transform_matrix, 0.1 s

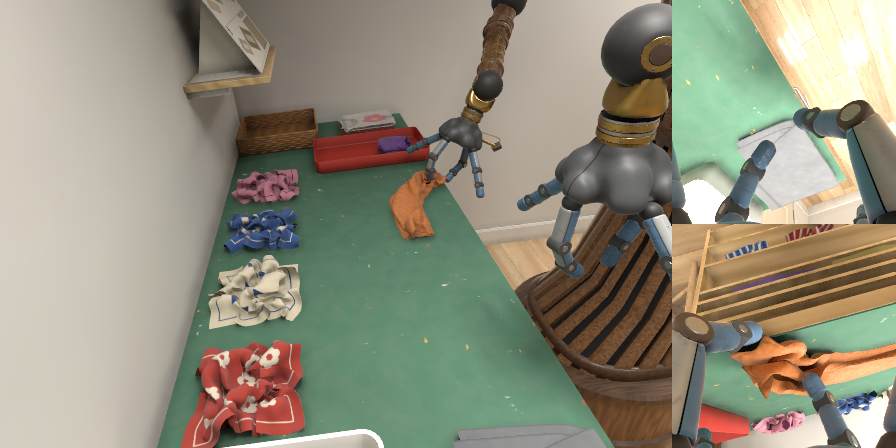R 511 -173 26, 48 10 -87, 72 51 46, 69, tips 0 -44 179, 146 0 157, 0 45 179, -146 0 158. L 502 555 239, 0 0 -100, -97 -24 0, 35, tips 0 27 179, 146 0 157, 0 -27 179, -146 0 158. Base. Camera 855 1029 644, -1 -85 -52, -99 7 -10
right matrix: -0.492 0.724 0.484 0.511 0.853 0.512 0.101 -0.173 -0.175 0.462 -0.869 0.026; gripper: 0.069; thumb: 0.000 -0.044 0.179; index: 0.146 0.000 0.157; middle: 0.000 0.045 0.179; ring: -0.146 0.000 0.158
left matrix: 0.244 -0.970 0.000 0.502 -0.970 -0.244 0.000 0.555 0.000 0.000 -1.000 0.239; gripper: 0.035; thumb: 0.000 0.027 0.179; index: 0.146 0.000 0.157; middle: 0.000 -0.027 0.179; ring: -0.146 0.000 0.158
base: 0.000 0.000 0.000

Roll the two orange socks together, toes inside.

right matrix: -0.495 0.729 0.474 0.512 0.852 0.515 0.097 -0.173 -0.173 0.452 -0.875 0.028; gripper: 0.070; index: 0.145 0.000 0.158; middle: 0.000 0.044 0.179
left matrix: 0.244 -0.970 0.000 0.502 -0.970 -0.244 0.000 0.556 0.000 0.000 -1.000 0.239; index: 0.146 0.000 0.158
